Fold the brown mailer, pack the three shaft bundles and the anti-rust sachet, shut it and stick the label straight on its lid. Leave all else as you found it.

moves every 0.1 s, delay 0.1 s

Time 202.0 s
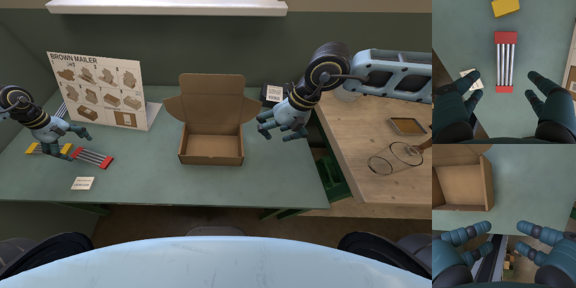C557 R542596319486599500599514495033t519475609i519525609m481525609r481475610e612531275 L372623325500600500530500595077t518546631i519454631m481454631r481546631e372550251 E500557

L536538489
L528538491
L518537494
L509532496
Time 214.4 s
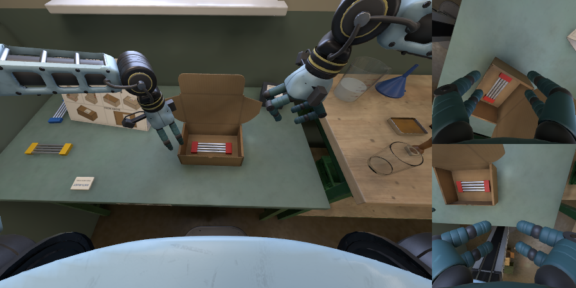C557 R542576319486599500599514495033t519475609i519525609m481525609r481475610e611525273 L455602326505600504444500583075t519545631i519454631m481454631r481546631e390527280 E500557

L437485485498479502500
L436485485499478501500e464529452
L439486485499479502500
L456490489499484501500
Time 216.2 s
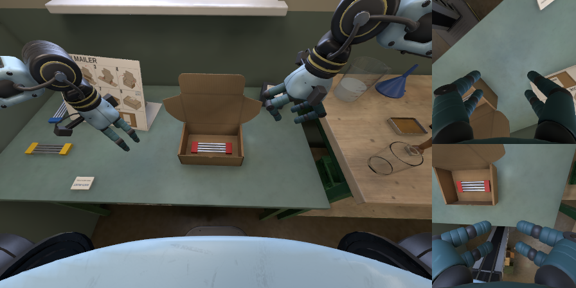C557 R542576319486599500599514495033t519475609i519525609m481525609r481475610e610525273 L427595320502600503419500559075t519545631i519454631m481454631r481546631e375538260 E500557

B508525489
B512534485
L495502499500500500500 B515543481
L498501499 B518551478
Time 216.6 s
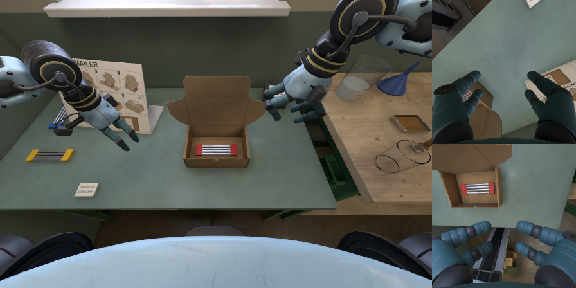C557 R541576320486599500599514495033t519475609i519525609m481525609r481475610e610525274 L426595320502600503419500559075t519545631i519454631m481454631r481546631e375538261 E500557

B520557475
B522561473
B523564471
B524566471
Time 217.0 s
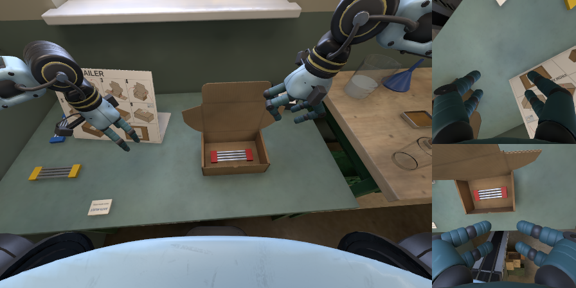C557 R542576319486599500599514495033t519475609i519525609m481525609r481475610e610525273 L427596320502600503419500559075t519545631i519454631m481454631r481546631e375538261 E500557

B524566471
B523564472
B521561473
B520556475
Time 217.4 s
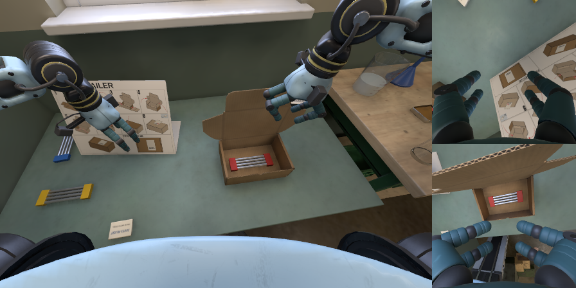C557 R542576319486599500599514495033t519475609i519525609m481525609r481475610e614525273 L427596320502600503419500559075t519545631i519454631m481454631r481546631e379538258 E500557

B517549478
B514541482
B511532486
B508523490
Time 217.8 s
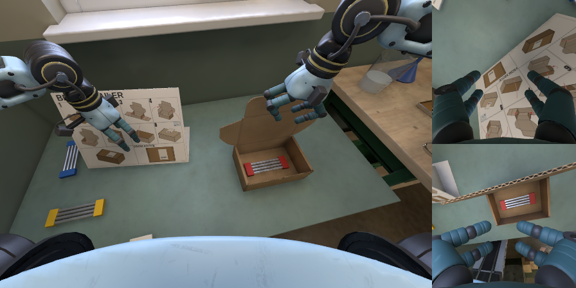C557 R542576319486599500599514495033t519475609i519525609m481525609r481475610e612525272 L427596319502600503419500559075t519545631i519454631m481454631r481546631e376538260 E500557

B504513495
R502500498
hold
hold
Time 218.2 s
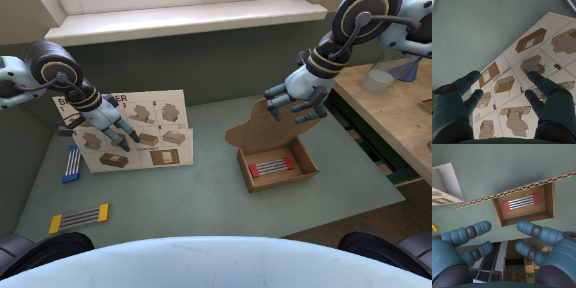C557 R542576319486599500599514495033t519475609i519525609m481525609r481475610e611525273 L427596319502600503419500559075t519545631i519454631m481454631r481546631e376538260 E500557

hold
hold
L476504496500492500500
L455507492500485500500
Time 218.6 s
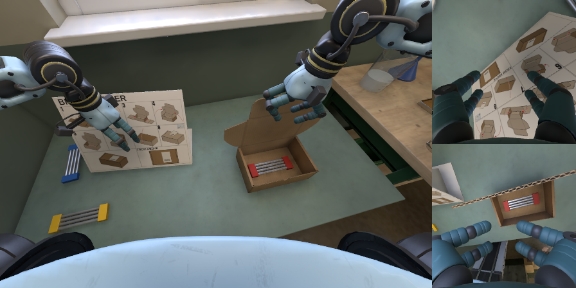C557 R542576319486599500599514495033t519475609i519525609m481525609r481475610e611525273 L426596319502600503418500558075t519545631i519454631m481454631r481546631e375539259 E500557

L437510489499478500500
L430511488499476500500
L428512488499475501500
L427512488499475502500
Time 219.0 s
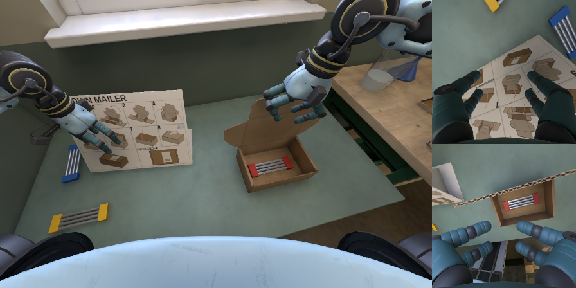C557 R542576319486599500599514495033t519475609i519525609m481525609r481475610e611525273 L405599317503600503407501536075t519546631i519454631m481454631r481546631e371549246 E500557

L427512488498475502500
L428511489498475502500
L428513490498475501500
L429516493499475501500
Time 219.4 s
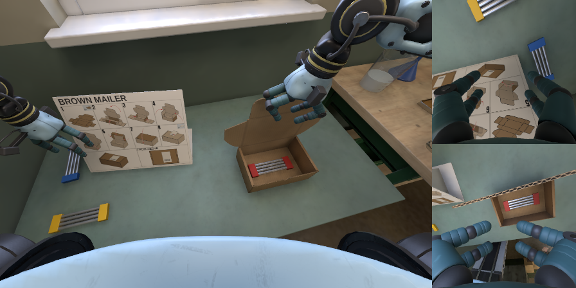C557 R542576319486599500599514495033t519475609i519525609m481525609r481475610e611525273 L382603314502600501400501509075t519546631i519454631m481454631r481546631e371555237 E500557

L432523501499475501500
L437531509499475502500
L442538516499476502500
L449541519499477502500
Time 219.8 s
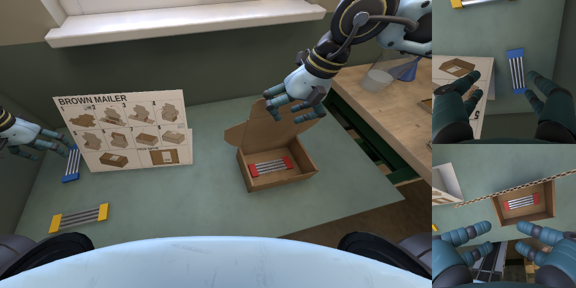C557 R542576319486599500599514495033t519475609i519525609m481525609r481475610e611525273 L361613316502600500402502481075t519546631i519454631m481454631r481546631e371553240 E500557

L464531515500483502500
hold
L493505503
hold
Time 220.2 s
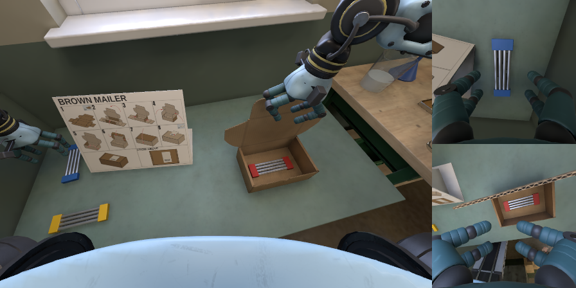C557 R542576319486599500599514495033t519475609i519525609m481525609r481475610e611525273 L352621319501600499406501467075t519546631i519454631m481454631r481546631e371551247 E500557

hold
hold
hold
hold
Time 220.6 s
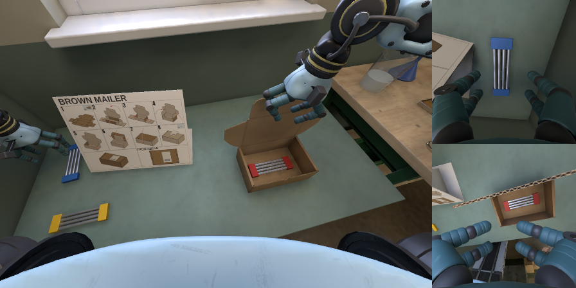C557 R542576319486599500599514495033t519475609i519525609m481525609r481475610e611525273 L351621320500600500406500467075t519546631i519454631m481454631r481546631e371551247 E500557

L502499500
L503499500
hold
hold
hold
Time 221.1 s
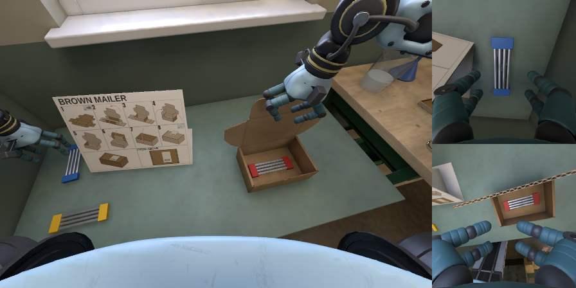C557 R542576319486599500599514495033t519475609i519525609m481525609r481475610e611525273 L352621320500600500406500467075t519546631i519454631m481454631r481546631e371551247 E500557

hold
L498509513
L495521528500501500500
Re500501501 L492532539e515499558
L491537540
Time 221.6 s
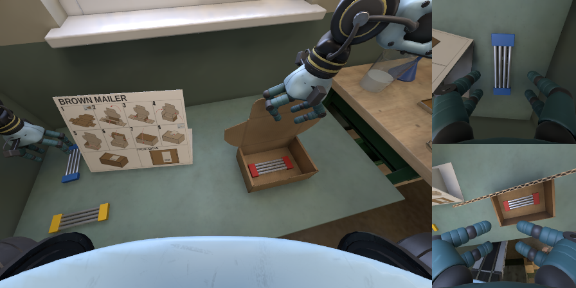C557 R542576319486599501599514495033t519475609i519525609m481525609r481475610e611525274 L351625325501600499405500468075t519546631i519454631m481454631r481546631e374549258 E500557

L493540531
L495540520
L498535509
L500528503
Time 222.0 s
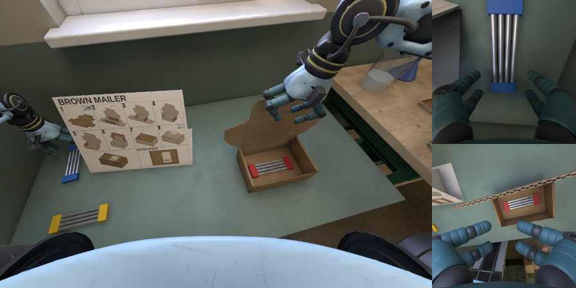C557 R542576319486599500599514495033t519475609i519525609m481525609r481475610e611525273 L348639335501600499405500468075t519546631i519454631m481454631r481546631e380555271 E500557

L500517500
hold
hold
hold
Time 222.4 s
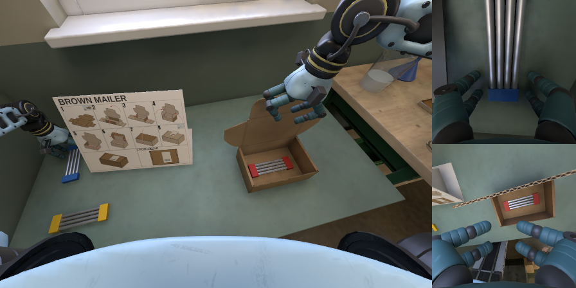C557 R542576319486599500599514495033t519475609i519525609m481525609r481475610e611525273 L348643335500600500405500468075t519546631i519454631m481454631r481546631e381557274 E500557

hold
R500485499 Lt500493500i500506500m500505500r500494500
R500471499 Lt500487500i500512500m500512500r500488500
R500458499 L501501499t500487500i500512500r500488500
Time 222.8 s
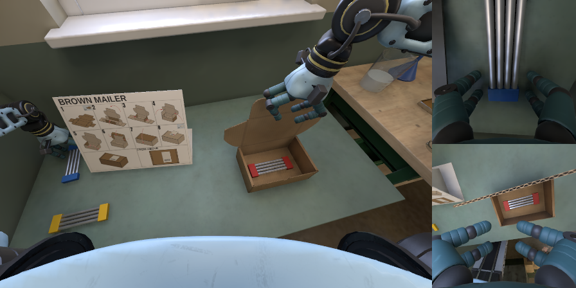C557 R542572319486599501599514495033t519475609i519525609m481525609r481475610e610524273 L347643335500600500405500468064t519539631i519459631m481457631r481543631e381557273 E500557

R500457499 Lt500488500i500512500m500512500r500488500
R499468499 Lt500495500i500512500m500512500r500488500
R500482499e496492499 Lt500500501i500505500m500512500r500489500
Lt499500500i500501500m500501500r500499500
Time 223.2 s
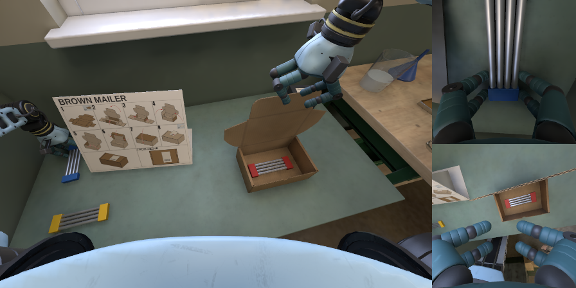C557 R542561319486599501599514495033t519475609i519525609m481525609r481475610e609521273 L348642336500600500405500468046t519531631i519469631m481466631r481533631e381557274 E500557

Lt500487497i500517496m500517496r500482496
Lt500475492i500534487m500534488r500465488
Lt500468487i500545478m500546479r500454478
Lt500470488
L500502498501500500500
L500501497506500502500i500544478r500456479
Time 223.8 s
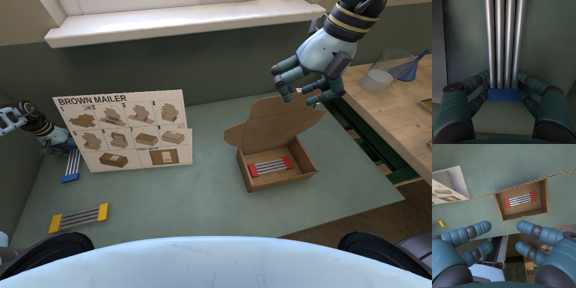C557 R542561319486599500599514495033t519475609i519525609m481525609r481475610e609520272 L348643336500600500405500468041t518528630i519471631m481467631r481531631e381557273 E500557

L501500496512500505500
L501499496518500506500
L502499495521500507500
L501499496522500507500
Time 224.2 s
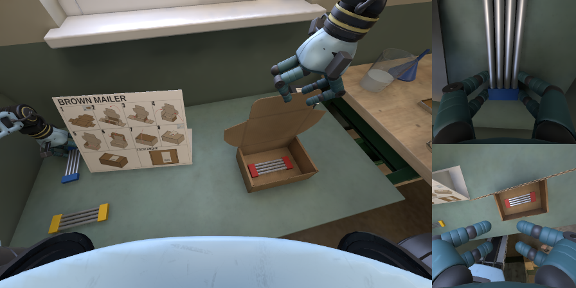C557 R542561319486599500599514495033t519475609i519525609m481525609r481475610e608520272 L347642335496599512405500468041t519528630i519471630m481467631r481531631e375554263 E500557

L502498496522500507500
R499500500 L501493497516500505500
L501486498
L500475499504500502500t500474490i500542479m500546478r500456478
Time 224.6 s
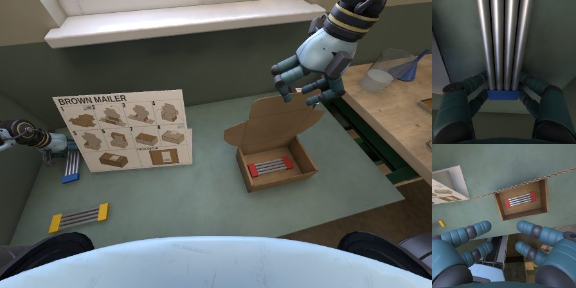C557 R542561319486599500599514495033t519475609i519525609m481525609r481475610e609520272 L348640334490594533405501468037t519526629i519473630m481467631r481531631e372553251 E500557

L501463500
L502456499i500541480m500545479r500456479
L502453498
L501465498
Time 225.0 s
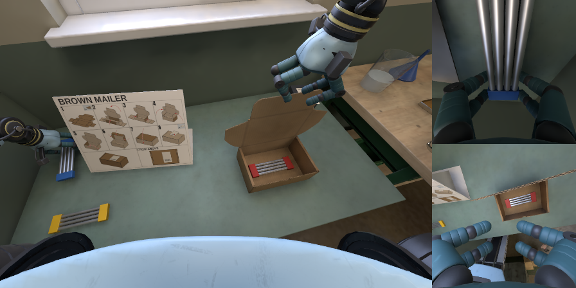C557 R542561319486599500599514495033t519475609i519525609m481525609r481475610e609520272 L348630334488593535405500468037t519526629i519473630m481468631r481531631e371552244 E500557

L501478499
hold
Li500540481r500457480
hold
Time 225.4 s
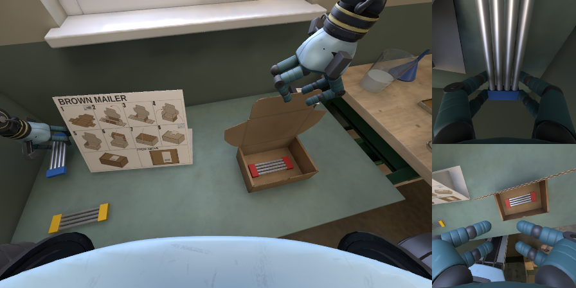C557 R542561319486599500599514495033t519475609i519525609m481525609r481475610e609520272 L348624334488593535405500468037t519526629i519473630m481468631r481531631e371552243 E500557

hold
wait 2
R503500499
hold
hold
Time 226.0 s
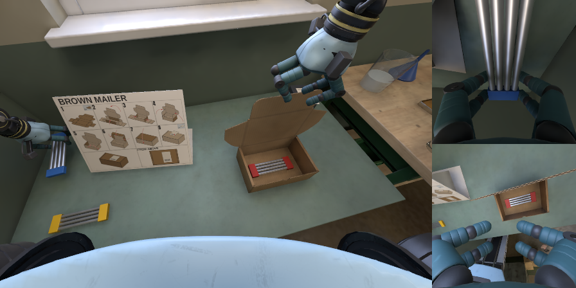C557 R542561319486599500599514495033t519475609i519525609m481525609r481475610e609520272 L348624334488593535405500468037t519526629i519473630m481468631r481531631e371552243 E500557

Lt500475491m500544480
R502500498
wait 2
B499497501
B495489506
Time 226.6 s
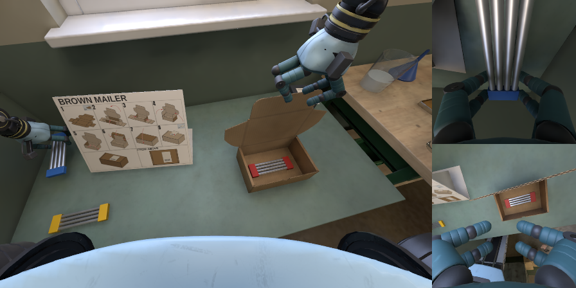C557 R542561319486599500599514495033t519475609i519525609m481525609r481475610e610520272 L348624334489593535405500468037t519526630i519473630m481468631r481531631e372552243 E500557

B489477513
B484465520
B480455525
L504495497 B477447529
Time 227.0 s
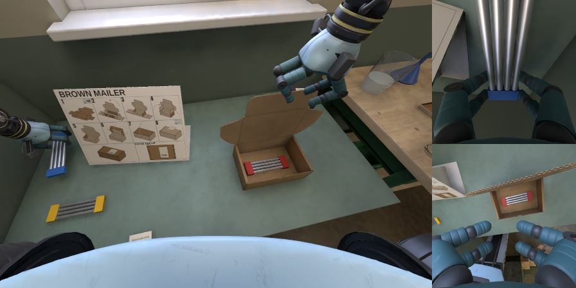C557 R543561319486599500599514495033t519475609i519525609m481525609r481475610e611521271 L349624334489593535405500468037t519526630i519473630m481468631r481531631e372552242 E500557

L502498499 B474442532
B474440534
B474440534
B475443532
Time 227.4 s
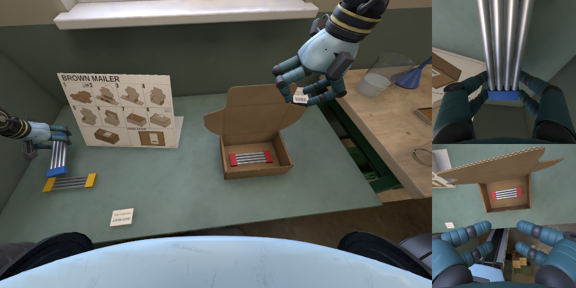C557 R542561319486599500599514495033t519475609i519525609m481525609r481475610e609520272 L348624335488593535405500468037t519526630i519473630m481468631r481531631e371552243 E500557

L501498499498500500500 B478450528
B482459523
B486469517
L498500500499500499500 B491481511
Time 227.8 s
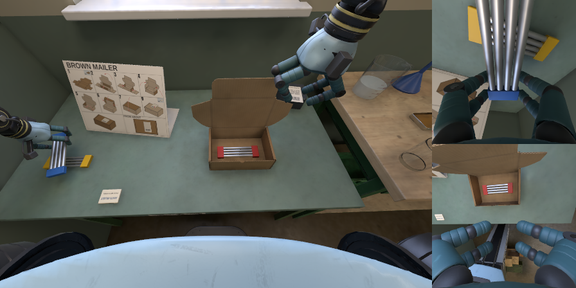C557 R542561320486599500599514495033t519475609i519525609m481525609r481475610e608520273 L348624335488593534405499468037t519526630i519473630m481468631r481531631e370552245 E500557

hold
hold
hold
hold
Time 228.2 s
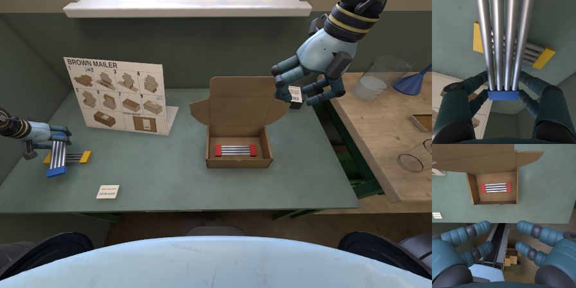C557 R542561319486599500599514495033t519475609i519525609m481525609r481475610e610520272 L348624334489593534405500468037t519526630i519473630m481468631r481531631e372552243 E500557

hold
hold
hold
hold
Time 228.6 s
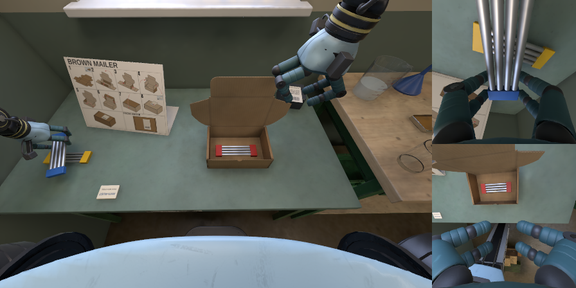C557 R542561319486599500599514495033t519475609i519525609m481525609r481475610e609520272 L348624334489593534405500468037t519526630i519473630m481468631r481531631e371552243 E500557

L523497499499507500500
L545494498499513500500
L565492497499518500500
L571492497500520500500
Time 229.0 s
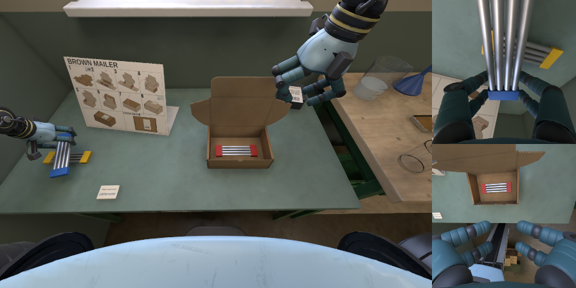C557 R542561319486599500599514495033t519475609i519525609m481525609r481475610e610520272 L359623334492593535402500478037t519526630i519473630m481468631r481531631e371552241 E500557

L573493498499521499500
L572494498499522499500
L572493498499522499500
L572494498499522499500
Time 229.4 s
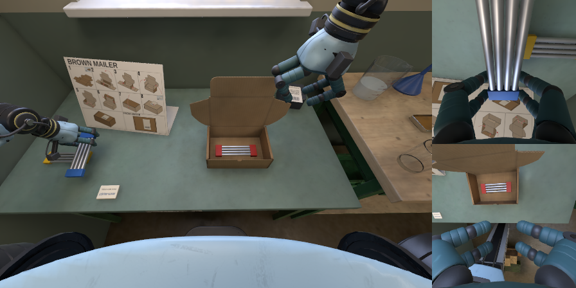C557 R542561319486599500599514495033t519475609i519525609m481525609r481475610e609520272 L381622334500593536400500501037t519526630i519473630m481468631r481531631e371552240 E500557

L573493498499522499500
L573493498499522499500t499476492i500539481r500458480
L573493498499522499500
L573494498499521500500
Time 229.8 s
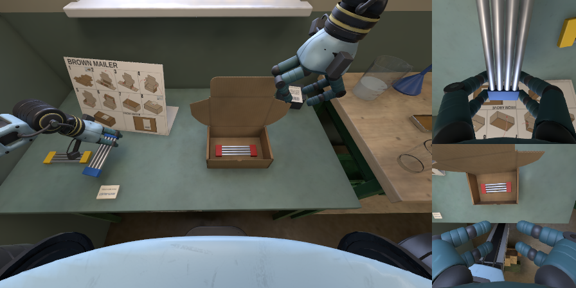C557 R542561319486599500599514495033t519475609i519525609m481525609r481475610e609520272 L404620334509593535403500525038t518526630i519473630m481468631r481531631e371552246 E500557

Re500501501 L573494498499521500500e506495534
L573494498499521500500e508493539
L572493499500521499500m500543481e511493541
L572493499500521499500e515493545
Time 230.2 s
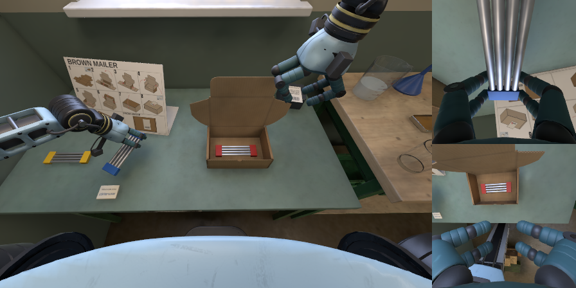C557 R542561319486599500599514495033t519475609i519525609m481525609r481475610e609520272 L431619334518593531413500550038t518526630i519473630m481467631r481531631e373550257 E500557

L571494499499521499500e519493548
L572494499499522500500e523492550
L572494499499522500500e529492552
L572493499500522500500e533493551
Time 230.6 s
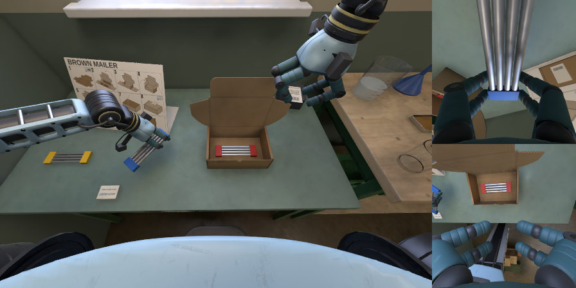C557 R542561319486599500599514495033t519475609i519525609m481525609r481475610e609520272 L451618334524593526425500567038t518526630i519473630m481468631r481531631e380548272 E500557

L572493499500521500500e535494548
L572493499500521500500t500476492i500538482r500459481e540496547
L572494499500521500500e546497546
L572493499500521499500e549497542
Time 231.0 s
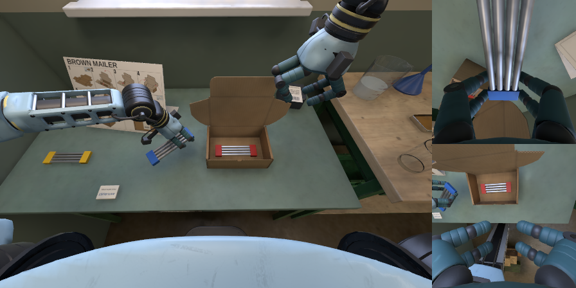C557 R542561319486599500599514495033t519475609i519525609m481525609r481475610e609520272 L474617334529593520443500582038t518526630i519473630m481468631r481531631e392546288 E500557

L571493499500521499500
L571494499500521500500
L571493499500521500500
L572493499500521500500t500477492m500542482
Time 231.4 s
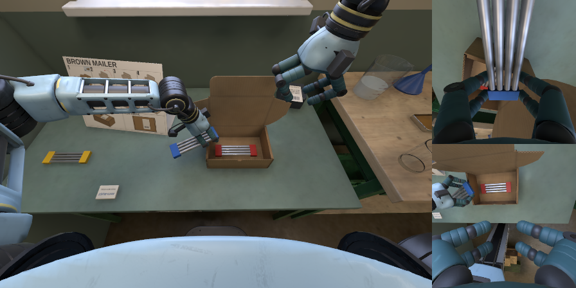C557 R542560319486599500599514495033t519475609i519525609m481525609r481475610e609520272 L497615334533593512464500593038t518526630i519473630m481468631r481531631e409546299 E500557

L572493499500521500500i500538483
L572493500500521499500
L571493500500521500500m500542481
L568493499500520499500
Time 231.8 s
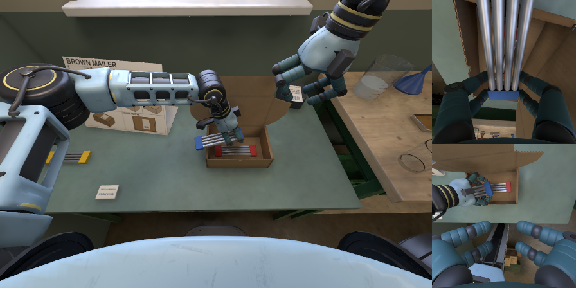C557 R542560319486599500599514495033t519475609i519525609m481525609r481475610e608520272 L520613334536593504487501599038t518526630i519473631m481468631r481531631e429549306 E500557

L549494498500514500500
hold
hold
hold
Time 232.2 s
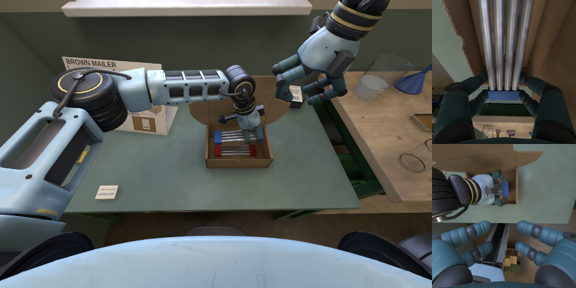C557 R542560319486599500599514495033t519475609i519525609m481525609r481475610e608520272 L532612333536593499500502600038t518527630i519473631m481468631r481531631e441551306 E500557

L499498500501500500500
hold
L500498499501500501500
hold
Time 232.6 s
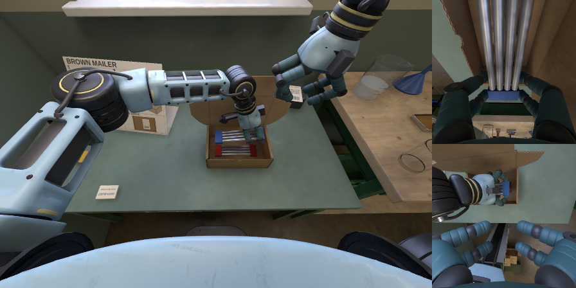C557 R542560319486599500599514495033t519475609i519525609m481525609r481475610e608520272 L533613333536593499500501600038t518527630i519473631m481468631r481531631e442551306 E500557

hold
L498498499501500501500
L498498499
hold
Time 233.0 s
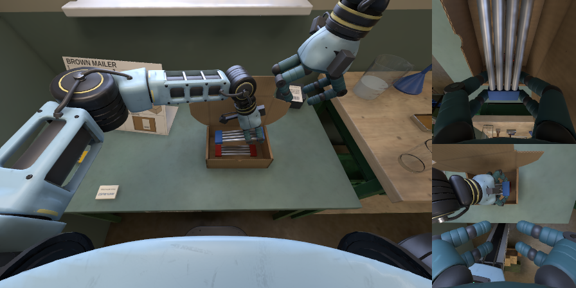C557 R542560319486599500599514495033t519475609i519525609m481525609r481475610e608520272 L532612334536593500500500600038t518527630i519473631m481468631r481531631e441551306 E500557

hold
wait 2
L497498498
L496498498
hold
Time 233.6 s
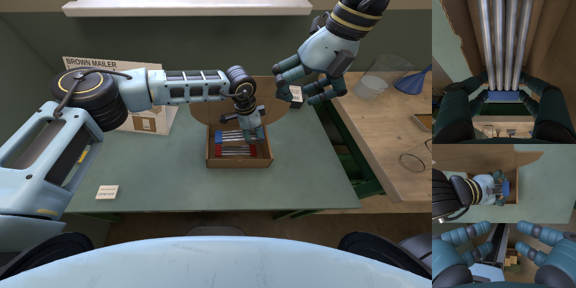C557 R542560319486599500599514495033t519475609i519525609m481525609r481475610e608520272 L532613333536593500500500600038t518527630i519473631m481468631r481531631e441550306 E500557

hold
hold
L499513499
L499528499
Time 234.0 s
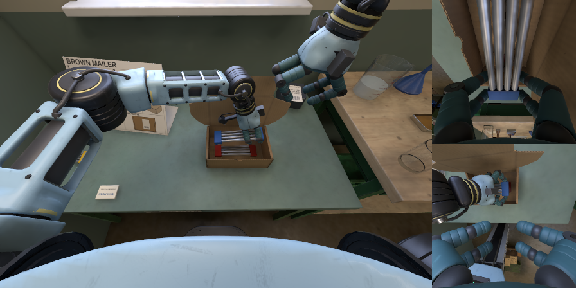C557 R542560319486599500599514495033t519475609i519525609m481525609r481475610e608520272 L532613333536593500500500600038t518526630i519473631m481468631r481531631e441551306 E500557

L499542498
L499545499
L498541498
L498535498
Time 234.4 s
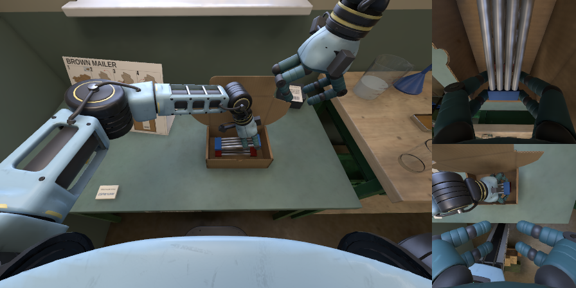C557 R542560319486599500599514495033t519475609i519525609m481525609r481475610e608520272 L532627333536593500500500600038t518527630i519473631m481468631r481531631e443558306 E500557

L498527498
L498521498
L499512499
hold
